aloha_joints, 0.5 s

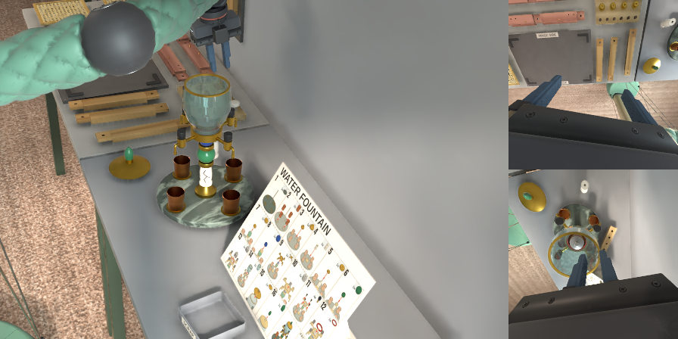R joints 115 18 -107 98 -75 74 148, 764 97 392, 14 4 -99, 95 29 15, 24. L joints -31 87 59 115 100 -116 25, 519 636 477, 0 0 -100, 0 -100 0, 110. Torso joints 722. Base. Camera 631 -1426 1185, 12 80 -58, 99 -11 5
[-0.550, 1.522, 1.036, 2.001, 1.739, -2.024, 0.432, 1.00, 2.013, 0.321, -1.873, 1.703, -1.305, 1.291, 2.587, 0.22, 0.722, 0.000, 0.000, 0.000]

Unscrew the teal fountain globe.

[-0.549, 1.520, 1.038, 2.003, 1.739, -2.026, 0.433, 1.00, 1.971, 0.319, -1.923, 1.692, -1.370, 1.238, 2.703, 0.22, 0.722, 0.000, 0.000, 0.000]
